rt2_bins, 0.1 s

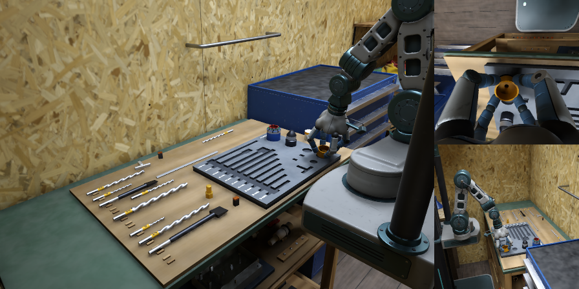R 319 -227 61, 21 -12 -97, 70 71 6, 42, tips 0 -30 156, 30 0 157, 0 32 157, -32 0 156. Base. Camera -178 757 567, 67 -62 -42, -69 -73 -3

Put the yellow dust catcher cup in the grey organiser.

0 127 129 127 132 132 128 211 128 128 128 128 128 128 128 128 128 128 128 128 128 128 128
